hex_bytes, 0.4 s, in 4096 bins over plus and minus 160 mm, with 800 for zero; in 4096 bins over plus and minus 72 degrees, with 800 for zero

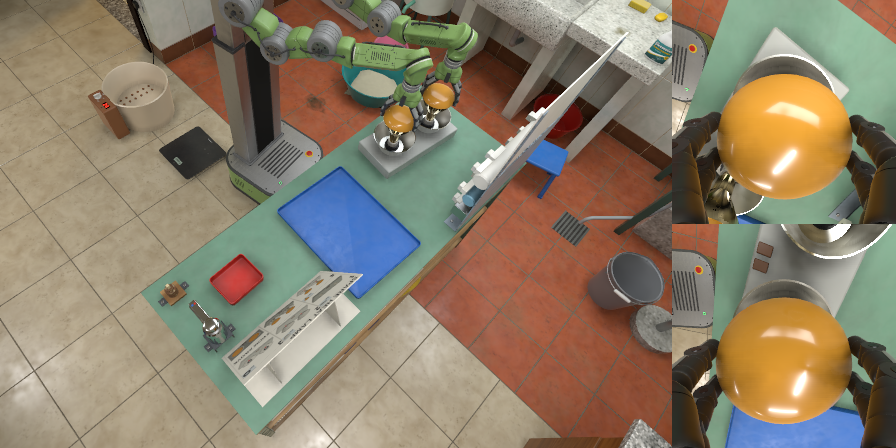R 336 1145 1054, 1 100 0, 86 0 -52, 113, tips 19 -65 148, 18 64 148, -18 65 147, -18 -65 148. L 493 1144 1178, -1 100 -1, 96 0 -29, 112, tips 19 65 148, 18 -63 148, -18 -65 148, -18 65 147. Base. Camera 1356, 8 88 47, 100 -9 0

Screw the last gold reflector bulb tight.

8138037FE8047FE81139C7F981180D80D80C80780D80B8058008008008008008008008008003A68008008008007EF7FA800800800800800800800800800
